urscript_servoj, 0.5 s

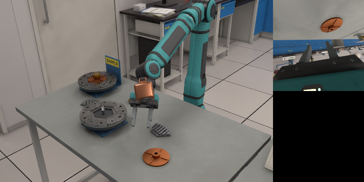R joints -1 -11 121 38 27 -49, 678 71 102, 71 29 -64, -38 92 -1, 48. Camera 1467 632 753, -72 -52 -46, -57 82 -4
servoj([-0.0133, -0.1996, 2.1176, 0.6607, 0.4746, -0.8627])
rq_move(143)

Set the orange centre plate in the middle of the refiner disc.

servoj([-0.1419, -0.1424, 2.1140, 0.6968, 0.4196, -0.8835])
rq_move(145)
